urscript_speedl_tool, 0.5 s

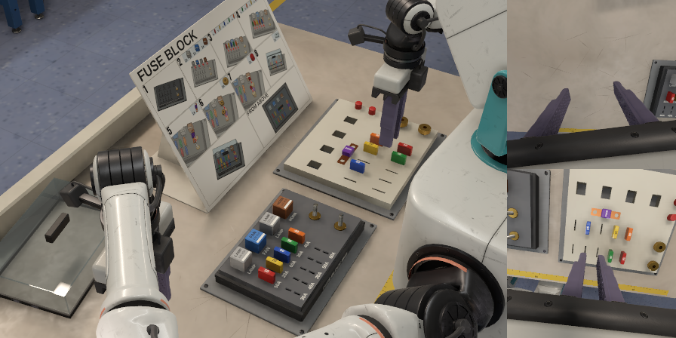R 252 855 1065, -1 100 -1, 51 1 86, 20. L -146 807 612, 1 100 0, 33 -1 94, 80. Base. Camera 953, 0 66 75, 100 0 0

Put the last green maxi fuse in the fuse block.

speedl(in_tool([-0.020, 0.084, 0.097, 0.00, 0.00, 0.00]), a=5) # right
rq_move(216) # right
speedl(in_tool([0.000, 0.000, 0.000, 0.00, 0.00, 0.00]), a=5) # left
rq_move(95) # left
set_base([0.000, 0.000, 0.000])
